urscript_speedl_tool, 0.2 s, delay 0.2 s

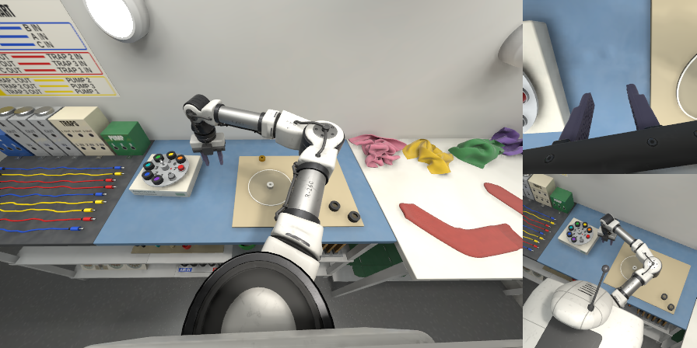R -185 495 480, 0 100 0, 99 0 10, 43. Base. Head -2 50. Camera 601, 0 76 64, 100 0 0

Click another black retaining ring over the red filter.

speedl(in_tool([-0.092, 0.223, 0.018, -0.02, 0.03, 0.16]), a=5)
rq_move(155)
set_base([0.000, 0.000, 0.00])
set_head([0.00, 0.00])
